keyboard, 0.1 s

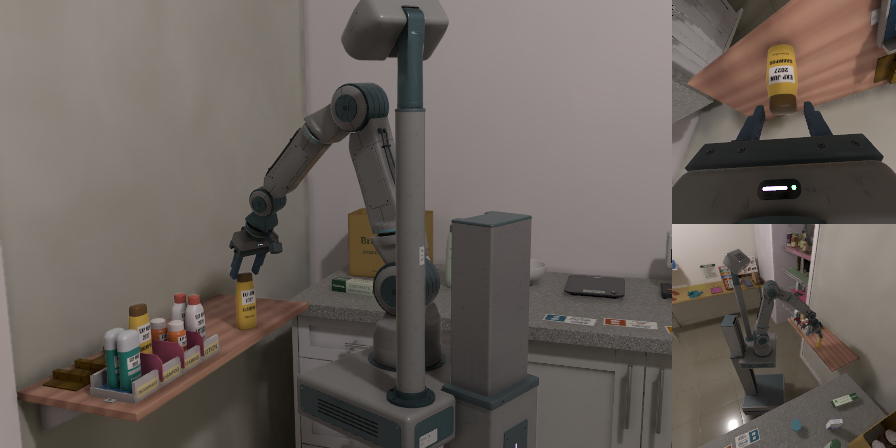R -240 421 1741, -33 87 37, -74 1 -67, 56. Base. Camera 1501, 0 17 99, 100 2 0

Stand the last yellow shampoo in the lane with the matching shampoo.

> f4 w1
